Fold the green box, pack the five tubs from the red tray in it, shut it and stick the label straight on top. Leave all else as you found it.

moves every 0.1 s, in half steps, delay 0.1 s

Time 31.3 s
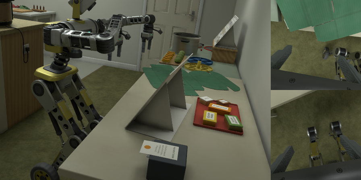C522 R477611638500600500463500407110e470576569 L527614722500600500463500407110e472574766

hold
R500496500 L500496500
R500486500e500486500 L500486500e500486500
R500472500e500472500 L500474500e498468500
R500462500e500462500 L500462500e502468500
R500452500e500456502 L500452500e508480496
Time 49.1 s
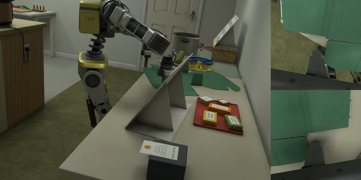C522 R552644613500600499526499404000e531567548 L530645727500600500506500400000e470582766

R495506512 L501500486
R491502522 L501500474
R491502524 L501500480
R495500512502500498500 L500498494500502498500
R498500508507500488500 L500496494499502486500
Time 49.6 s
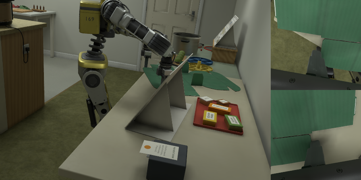C522 R551644615501600498526498403000e532567550 L530645724500600501506501400000e471584765

R498498506509498476500 L500496494499500474500
R498498508510498470500 L500496494500500468500
R498498506510498468500e483500481 L500496494500502468500
R500498506512498469500 L502496494500502468500
R500498506512500471500 L502498494500500468500
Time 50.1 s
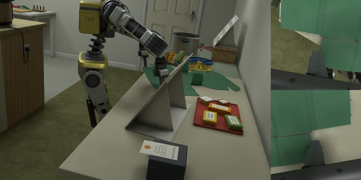C522 R551644615522597504526498403000e528568545 L530644724522598502506501400000e463581768

R500498508512504471500 L502496492498496466500
R498498508511510473500 L500496492496490468500
R498498508515518485500 L498498492491482480500
R495498510516524497500 L498498492484478493500
R495496510520520503500 L500496492480480497500
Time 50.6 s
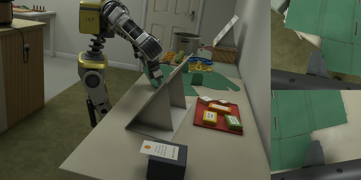C522 R551643615546588510514503401000e522572542 L530644723547588504517496402000e454578769

R497494512522512507500 L500494492478488499500
R497488512519496515500 L501488488480504507500
R499482514515482521500 L503480488481518517500
R499474518511480527500 L505472482481518523500
R499466524508484530500 L505466476483514527500
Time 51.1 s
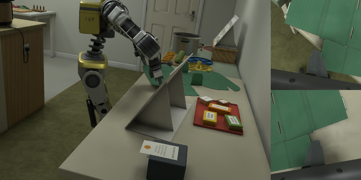C522 R551640616534592521512518402000e520566538 L530640722539591490518481403000e455572772

R498460534506488534500 L506462468486512531500
R496460544502490536500e546478530 L506462460488510533500
R491462560504490534500 L509464444486510531500
R490466570506492530500 L509468434485508527500
R488478575511494521500 L508480424485506517500
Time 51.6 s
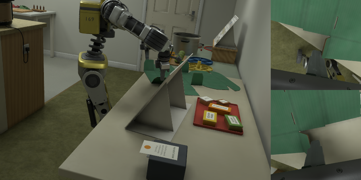C522 R549630627502597526516526405000e531562546 L532630712510596475515474405000e470579768

R488494577514498509500 L510496422486502505500
R488514575510500503500 L510514424490500499500
R490532568 L510530432
R491548556502500500500 L509548442498500500500
R494556544e512530545 L508556454
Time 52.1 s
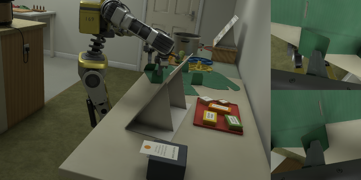C522 R546632645494594533515533407000e537568557 L535632694505594467515466407000e478588759

R495544526 L503544472
R497526512 L501524488
L500510498
L500504500
R500502500
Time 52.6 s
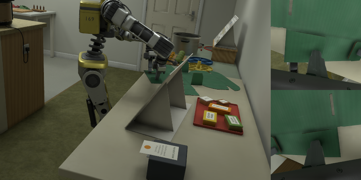C522 R545641652495594533515534407000e538573564 L536641687505594466515466407000e480593754

hold
R502494500 L500496504
R507458490 L501460528
R513420481 L505420550
R513412479498492496500 L526406545500504498500
R511426481496480494510 L545416524502512496500
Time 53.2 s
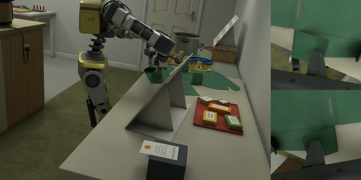C522 R546632650495594534515534407000e539568561 L536632692506594466515466407000e479589758

R511452487493462488509 L554442495505536488500
R506476492491446482525e517468515 L554470471509558482510
R502486496489440481500e519472521 L548490458511568479507
R502486494487438483534 L544500454509570478519
R500486492487436483500 L543504452509570480500
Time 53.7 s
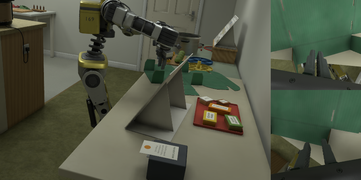C522 R549619646496597524559521422042e543558563 L551619689505595470467473409004e498584751

R501488488489436485519 L543508452509570480540
R499494484489438487500 L543514452509570480525
R497502484487438489520 L542520454509570480534
R495506484486436491500 L540526458509570482500
R495508484486436493510 L540536460509568484520
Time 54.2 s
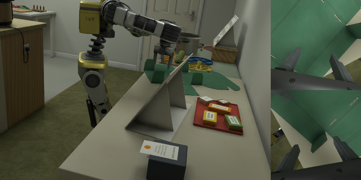C522 R548618642499599510595505469086e545554566 L563623676503597476414491450080e512581738

R495510484486436493500e507488512 L544554456505554486500
R497510486488440495500e507484512 L546564458503536490500
R498506492492464498500 L529544475502518496500
R500502498498488500500 L511514491
hold
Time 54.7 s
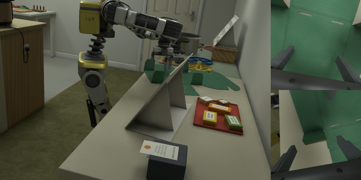C522 R547620639501600500599499516096e546552568 L573635667502598480401499485100e518581726

hold
R500526502 L500528502
R500552502 L500552504
R500560502 L500548502
R504552500 L500532500
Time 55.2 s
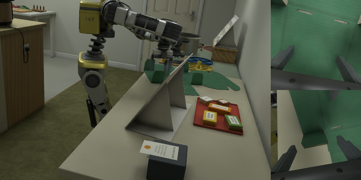C522 R547627639500600500599500516096e546557569 L573642667503598479401499484100e516584725

R514530501 L498524500
R524506503 L498528502
R536484506
R546468506 L496528502
R556466507
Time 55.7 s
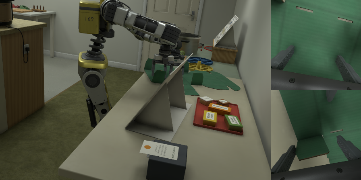C522 R552630640499600500599501516097e546557571 L574643667504598479401500484100e516584724

R562472507
R568482510
R570492508
R570502508
R568512508e507500524
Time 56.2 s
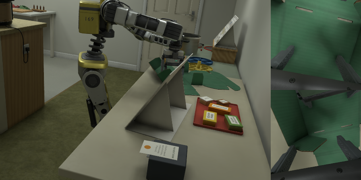C522 R565623643498600500599502517097e548554574 L574643667504598479401500484100e516584724

R564524507e507504528
R556530505e505510526
R532524502
R512516499
hold
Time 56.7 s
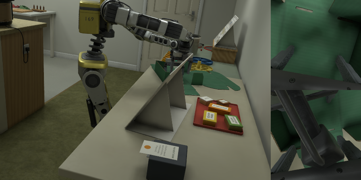C522 R578626645497600500599503517097e549555581 L574643667504598479401500484100e516584724

hold
L494486500500500500487e501492514
L490442499500500500475
L490406501500498498500
L478402503500498500492
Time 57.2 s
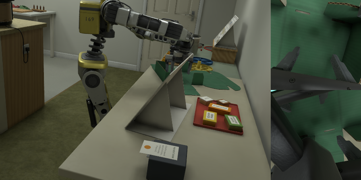C522 R578626645497600500599503517097e549555581 L571632667504598479401500483075e517581729

L462412502
L444428501500500502496
L428464496
L420504490502500502495
L444552491
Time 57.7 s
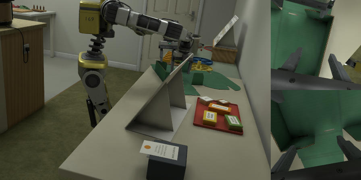C522 R578626645497600500599502516097e549555581 L557617667504598479402501483058e516578735

L476584497500500502472
L494578500
L500556500
L502530500
L502510500
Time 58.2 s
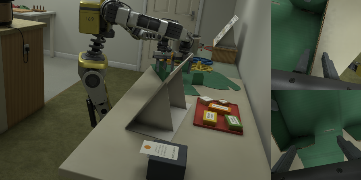C522 R578626645497600500599502516097e549555581 L551634666503598480402500483030e509586736

hold
L502502500500500500470
hold
hold
hold
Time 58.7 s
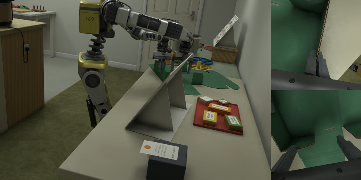C522 R578626645497600500599502516097e549555581 L552634666503598479402499482002e509586736

R512512499
R536490502
R568470506
R585470512
R591482515500498496500
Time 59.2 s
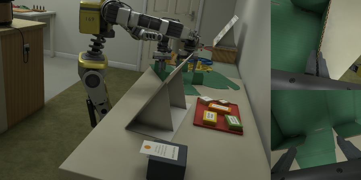C522 R591621646499600500599501516096e551554588 L552634666504598479402501482002e509586737

R581498512
R567508512
R552512509
R528508503
hold
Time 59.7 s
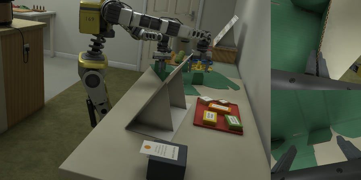C522 R607622649500600500599500517096e549555607 L552634666504598479402501482002e509586736

hold
R502522502500498500500 L498504500
R502542506500496500500 L498506500
R500550506 L500508500
R498546500 L500510500
